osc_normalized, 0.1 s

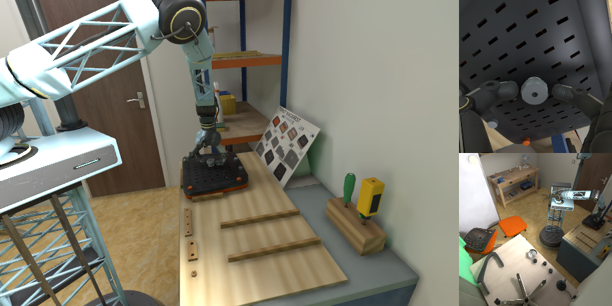R 83 664 80, -2 -1 -100, -94 -34 2, 49, tips 0 -37 158, 30 122 159, 0 35 160, -30 120 161. Base. Camera 798 -8 588, -60 68 -43, 77 64 -5

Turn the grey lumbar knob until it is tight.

[0.002, -0.001, 0.002, 0.001, 0.000, 0.260, 0.36, 0.000, 0.000, 0.000, 0.000, 0.000, 0.000, 0.000, 0.000, 0.000, 0.000, -0.010, 0.009, 0.000, 0.000, 0.000]
